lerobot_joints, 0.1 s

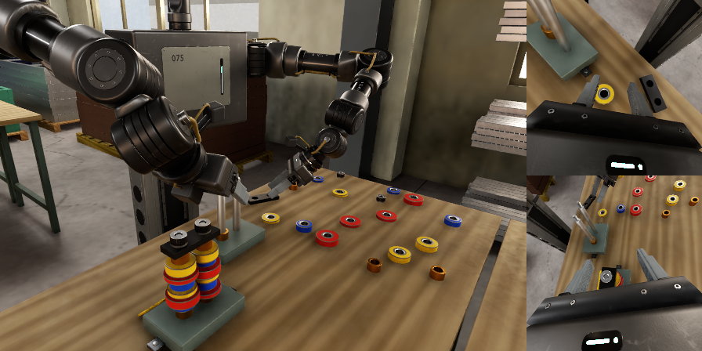R joints 115 38 -134 82 -32 67 -138, 549 -240 258, -31 68 -67, 91 41 0, 78. L joints 91 33 -119 115 -35 28 -142, 339 97 94, -52 -52 -67, -71 71 0, 50. Torso joints 756. Base. Camera 1010 -574 518, -67 64 -37, 68 73 2
{"right_j1.pos": 115.2, "right_j2.pos": 38.3, "right_j3.pos": -134.1, "right_j4.pos": 81.7, "right_j5.pos": -32.1, "right_j6.pos": 66.8, "right_j7.pos": -137.9, "right_grip.pos": 71, "left_j1.pos": 90.8, "left_j2.pos": 33.2, "left_j3.pos": -119.2, "left_j4.pos": 114.6, "left_j5.pos": -35.5, "left_j6.pos": 28.3, "left_j7.pos": -141.7, "left_grip.pos": 46, "t1.pos": 756.4, "forward.pos": 0.0, "left.pos": 0.0, "turn_left.pos": 0.0}

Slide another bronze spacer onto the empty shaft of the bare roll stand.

{"right_j1.pos": 115.2, "right_j2.pos": 38.3, "right_j3.pos": -134.1, "right_j4.pos": 81.7, "right_j5.pos": -32.1, "right_j6.pos": 66.7, "right_j7.pos": -137.9, "right_grip.pos": 71, "left_j1.pos": 90.0, "left_j2.pos": 46.4, "left_j3.pos": -120.7, "left_j4.pos": 124.0, "left_j5.pos": -34.4, "left_j6.pos": 21.3, "left_j7.pos": -140.3, "left_grip.pos": 46, "t1.pos": 756.4, "forward.pos": 0.0, "left.pos": 0.0, "turn_left.pos": 0.0}
